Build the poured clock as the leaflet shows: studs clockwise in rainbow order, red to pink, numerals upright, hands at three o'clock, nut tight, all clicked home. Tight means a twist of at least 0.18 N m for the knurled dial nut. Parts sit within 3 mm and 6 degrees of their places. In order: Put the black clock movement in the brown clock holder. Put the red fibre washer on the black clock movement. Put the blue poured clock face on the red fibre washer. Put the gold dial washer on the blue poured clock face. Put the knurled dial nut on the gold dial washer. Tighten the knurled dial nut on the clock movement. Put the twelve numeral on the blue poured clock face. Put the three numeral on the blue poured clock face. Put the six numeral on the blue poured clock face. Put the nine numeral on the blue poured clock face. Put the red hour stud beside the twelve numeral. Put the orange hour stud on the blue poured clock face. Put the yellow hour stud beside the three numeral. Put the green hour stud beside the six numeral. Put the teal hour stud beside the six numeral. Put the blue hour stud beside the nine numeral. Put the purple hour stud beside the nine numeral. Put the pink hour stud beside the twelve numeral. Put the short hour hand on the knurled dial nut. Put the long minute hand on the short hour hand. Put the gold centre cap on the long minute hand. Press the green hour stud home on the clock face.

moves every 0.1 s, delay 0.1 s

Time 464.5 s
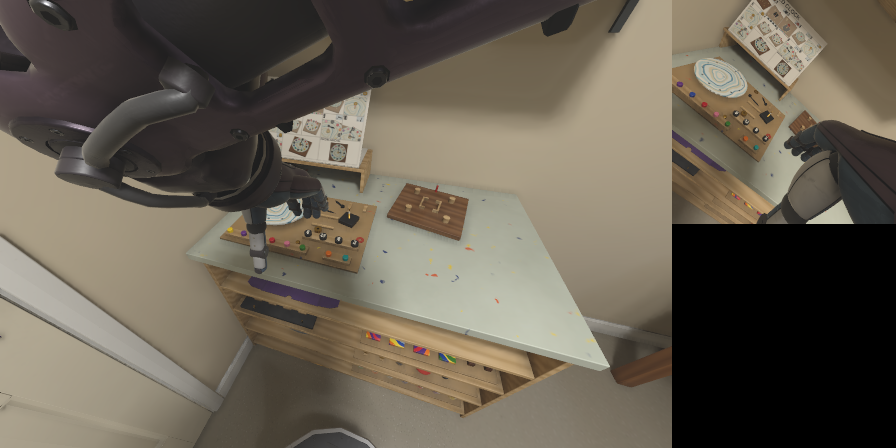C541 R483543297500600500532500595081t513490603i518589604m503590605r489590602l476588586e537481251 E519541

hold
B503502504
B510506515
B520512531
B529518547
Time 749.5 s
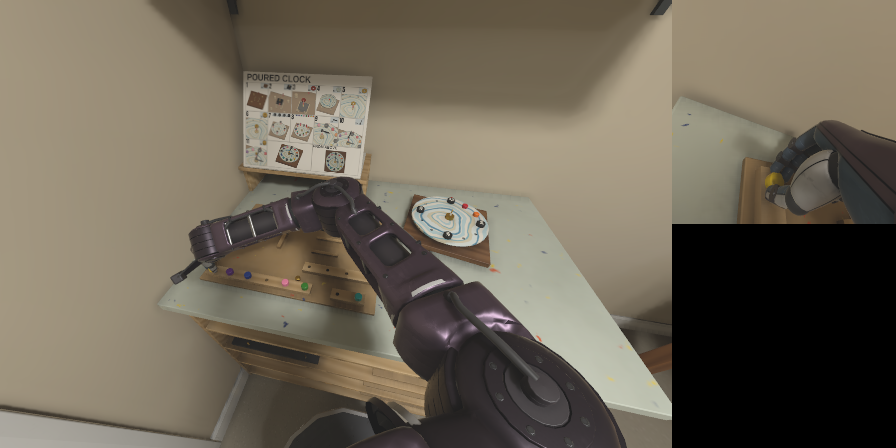C544 R416619337495600505426493567010t513527605i520550605m506549605r491534553l482533548e501559325 E466544

Rr500500498
Rr500500498l500500498
hold
Rr500500498l500500498
R499500499
R499499499
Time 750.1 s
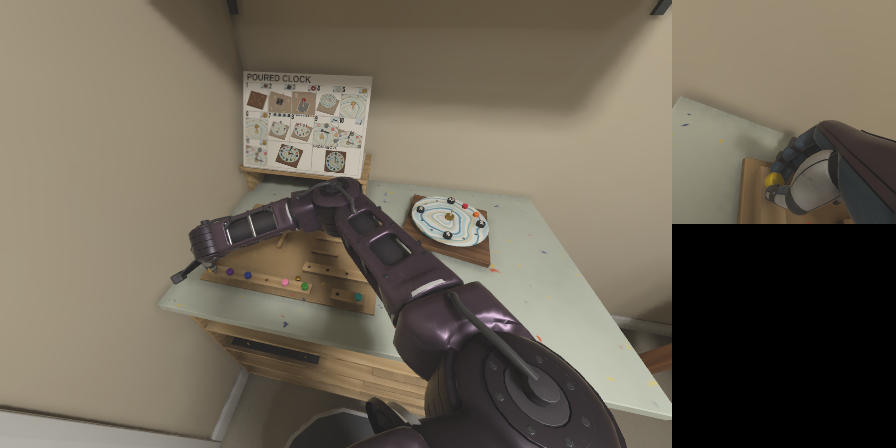C544 R416619337495600505426493567010t512527605i520549605m506549605r492534550l482533545e501559325 E466544

R499496499r500501498l500501499
R500494499e501492501
R500490499
R500487499
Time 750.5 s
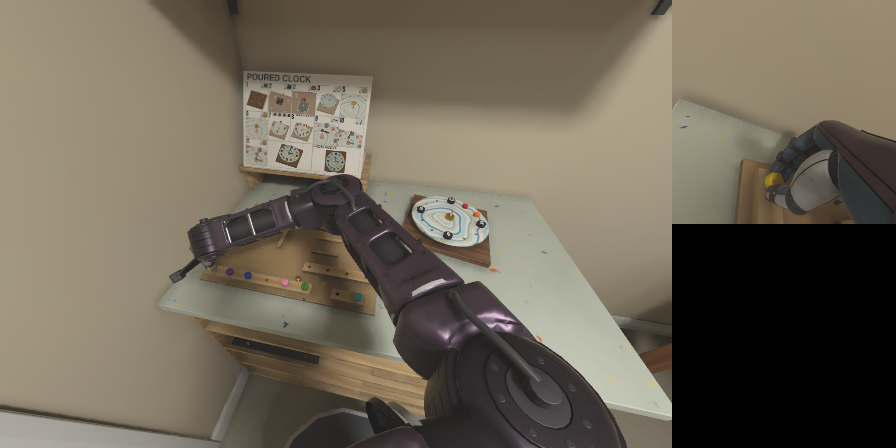C544 R416616337494600505426492567010t512527605i520549605m506549605r492534548l482534544e501557325 E466544

R508481500r500501499l500501499
R521475502
R537475504
R549482506
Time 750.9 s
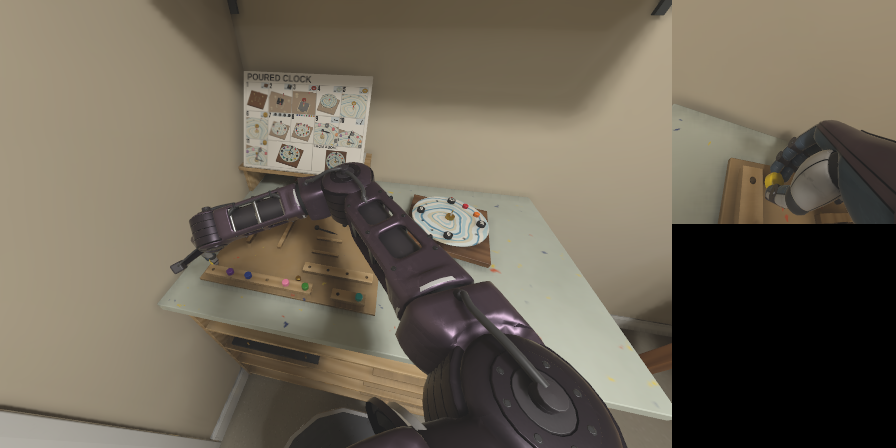C544 R423608338494600505426492567010t512527605i520549605m506549605r492535547l482535543e510552328 E466544

R557490508e557490511
R559495508e559493507
R560497507e560495502
R559499507
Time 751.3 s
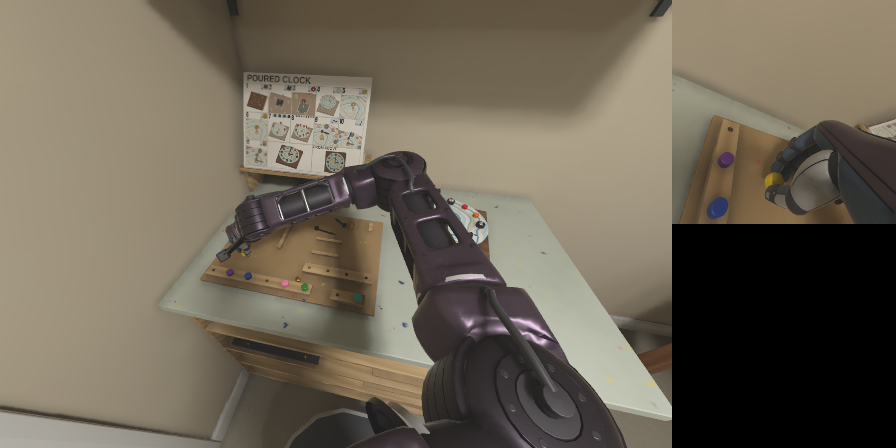C544 R446606341494600506426492567010t512527605i520549605m506549605r492535547l482535543e532550331 E466544

R559499507
R559500507
R559500507
R559500507
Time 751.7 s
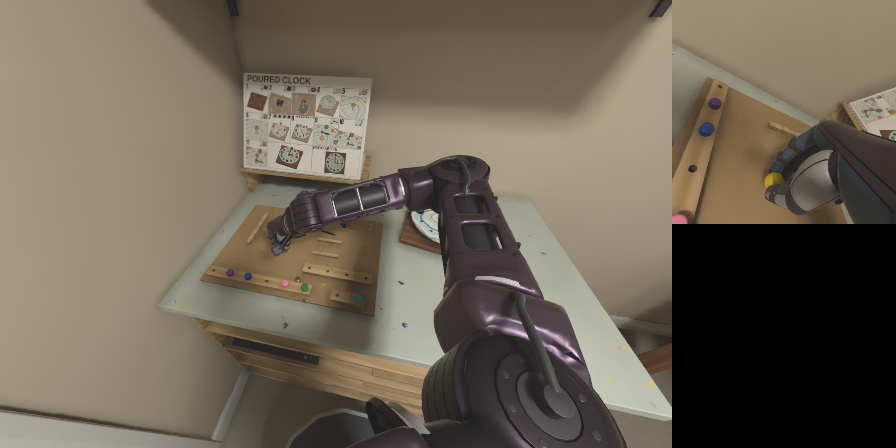C544 R470607344494600506426492567010t512527605i520549605m506549605r492535547l482535543e556550326 E466544

R558500508
R558499508
R558499507
R558500507i499492498r500501500
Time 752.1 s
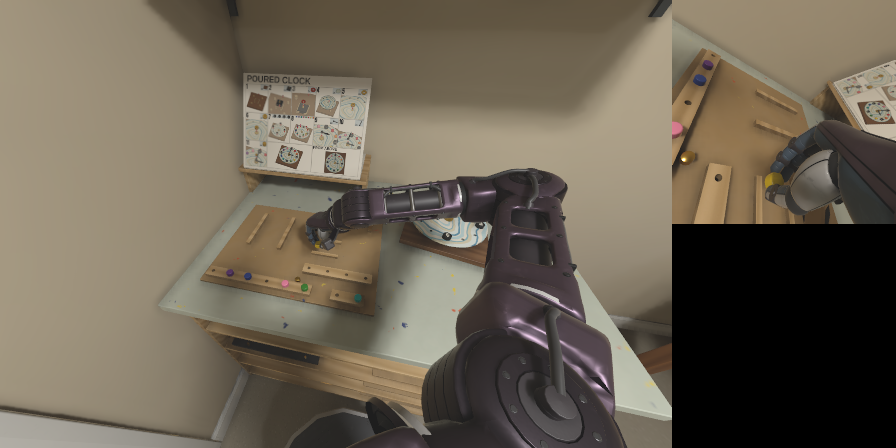C544 R493606348494600506426492567010t512527605i520549605m506549605r492535547l482535543e577551314 E466544

R558500508
R558500508
R558499508e531507460
R558499508e526509460
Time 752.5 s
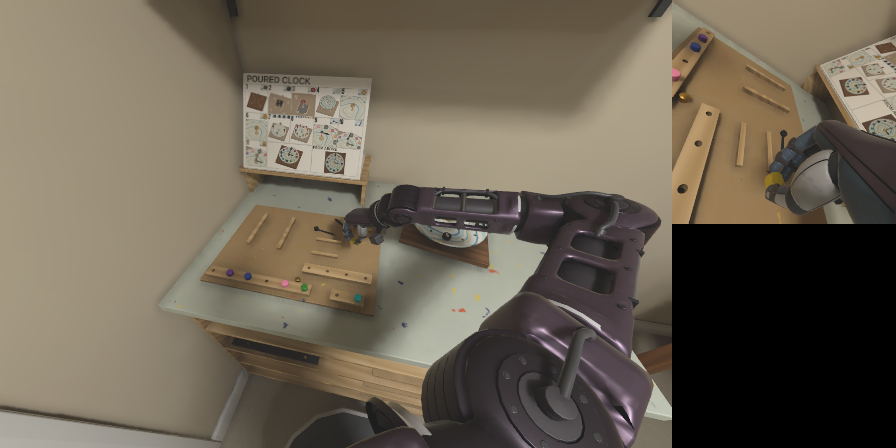C544 R517606351494600506426492567010t513527605i521550606m506550605r492536547l482535543e592552299 E466544

R558500508e522509464
R557500508e517506468
R558500508e514505471
R558499509e510507476
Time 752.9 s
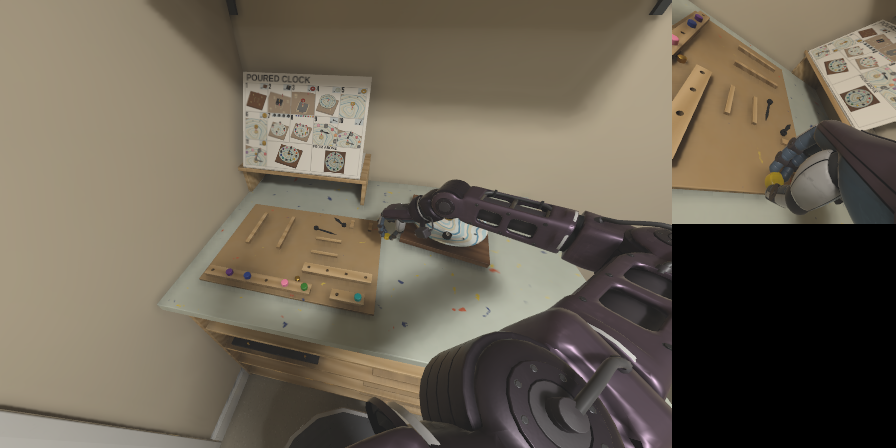C544 R540606355494600506426492567010t513528605i521550606m506550605r492536547l482535543e600555285 E466544

R558500509
R557500508
R558500508
R557499508
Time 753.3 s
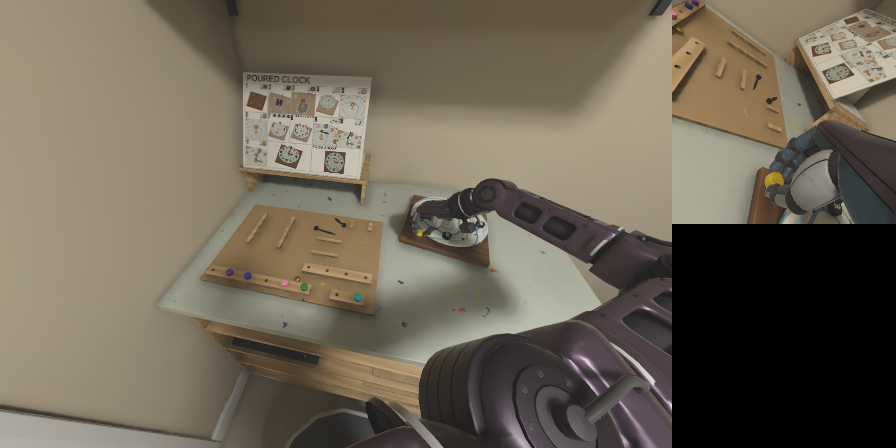C544 R564606358494600506426492567010t513528605i521550606m506550605r492536547l482535543e602557278 E466544

R557500508
R558500509
R558501509
R556503509
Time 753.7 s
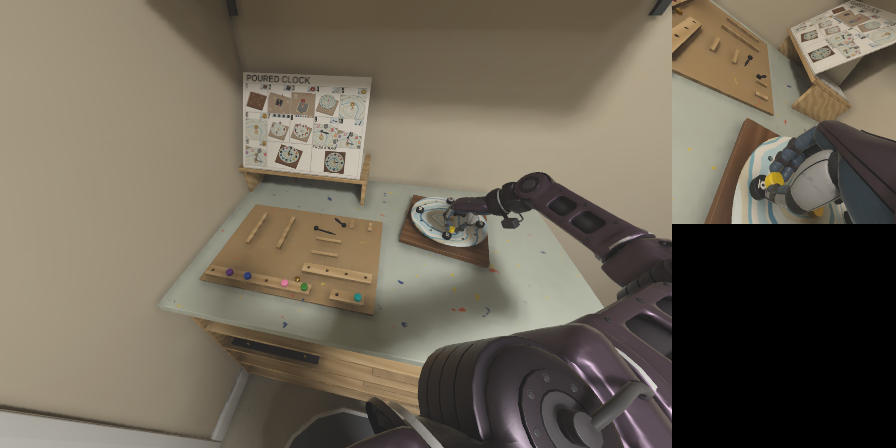C544 R587606361493600506426491567010t513528605i521550606m506550605r492536547l482535543e602558280 E466544

R546507507499500499500
R533511505
R519509503t503519493i498491497m498489495
R508504501
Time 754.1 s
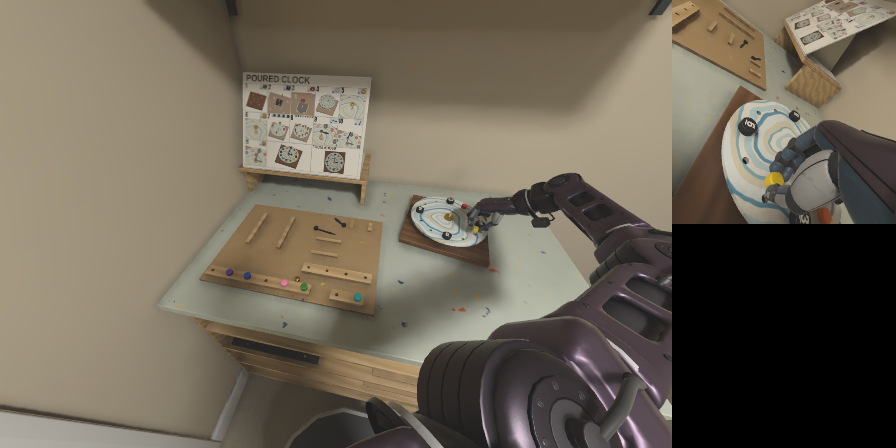C544 R602610364493600505426492567010t513528605i521550606m506550605r492536547l482535543e598558288 E466544

hold
Rm500491496
hold
hold
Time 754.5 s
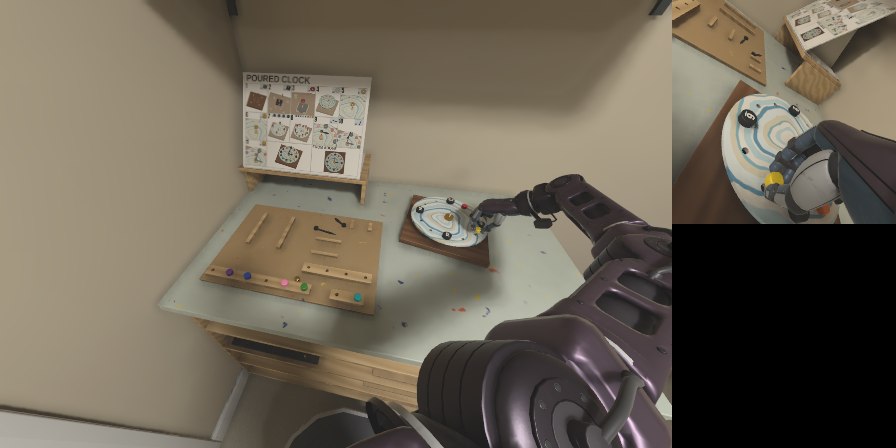C544 R603610364494600505426492567009t514528605i521550606m505548605r492536547l482535543e598558288 E466544

hold
R498499499
R497499499
hold
hold
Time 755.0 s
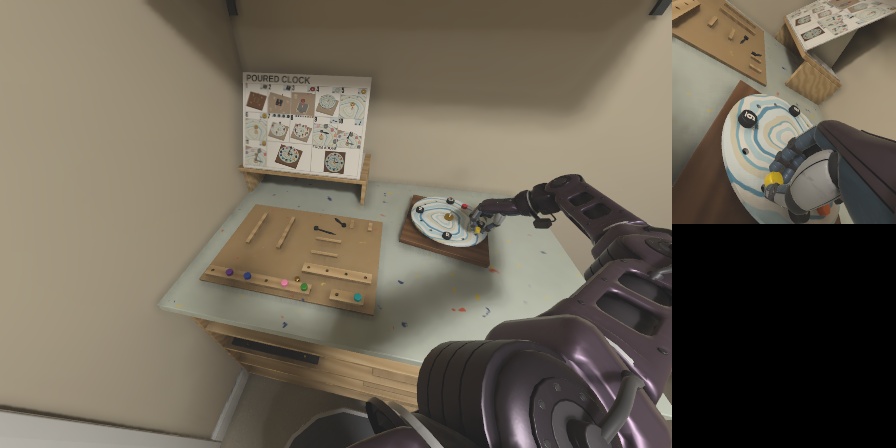C544 R602610364494600505426493567009t514528605i521550606m505549605r492536547l482535543e598558288 E466544

hold
R500501499501500500500t501522491i497489495m500490495
R501503499t502525489i497487494m500489494
R500504499t502526489
R499503499m499488494
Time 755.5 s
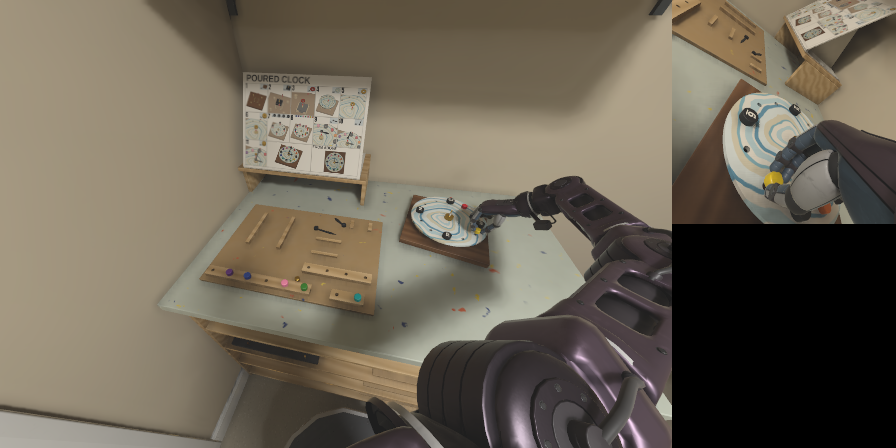C544 R603611364494600506426492567009t514528605i521550605m506549605r492536547l482535543e598558288 E466544

hold
hold
hold
R498500500
R499502500
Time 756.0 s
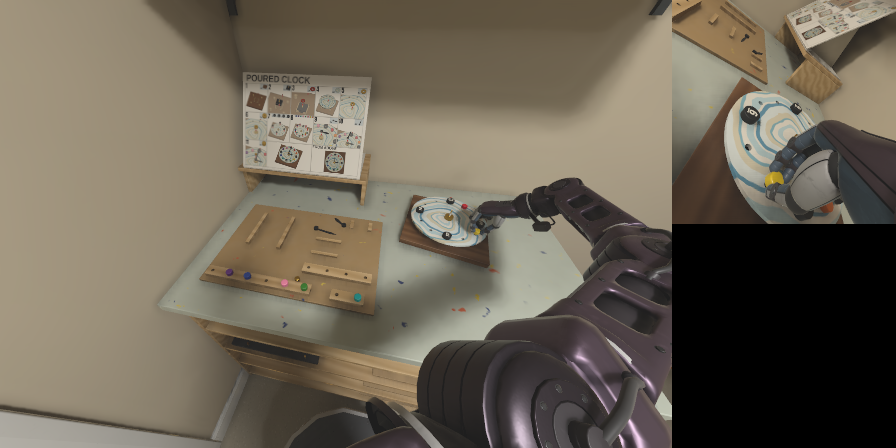C544 R603611364494600506426492567008t513528605i521549605m505549605r492536547l482535543e598558288 E466544

R499503500
R499504499
R498506499
R498507499
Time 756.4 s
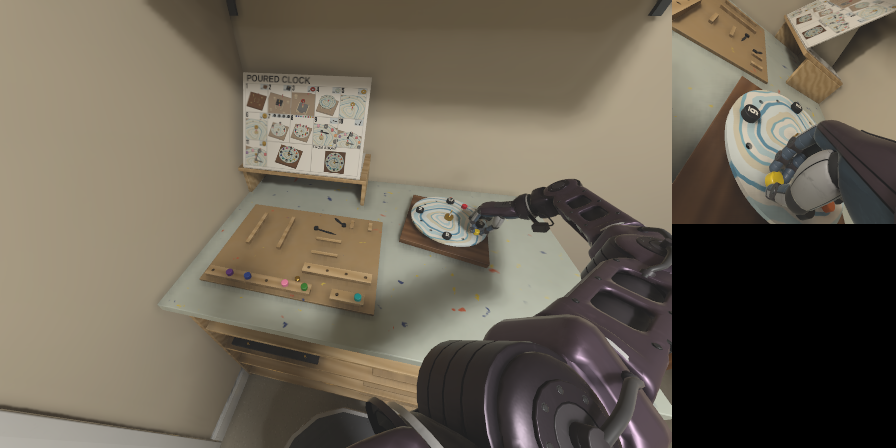C544 R603613364494600506426492567008t513528605i521549605m505549605r492536547l482535543e598558289 E466544

R499509499
R499510499
R499510499
R499500500
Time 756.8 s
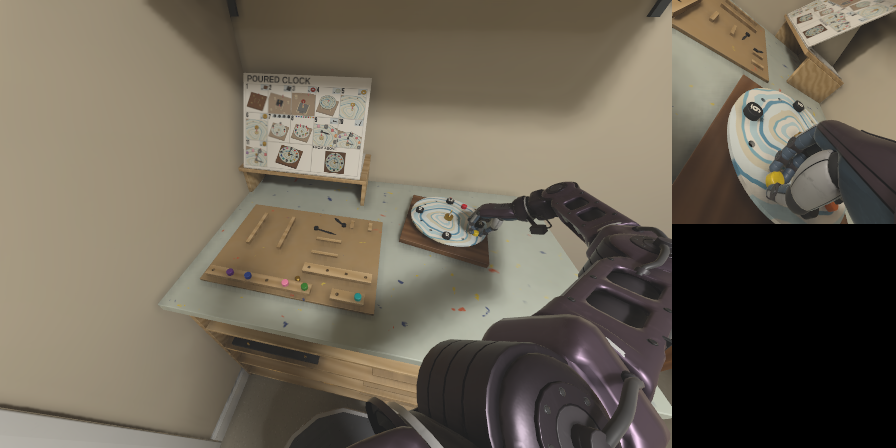C544 R603614365494600506426491567008t512529604i521549605m504549605r492536547l482535543e598558291 E466544

hold
hold
hold
hold
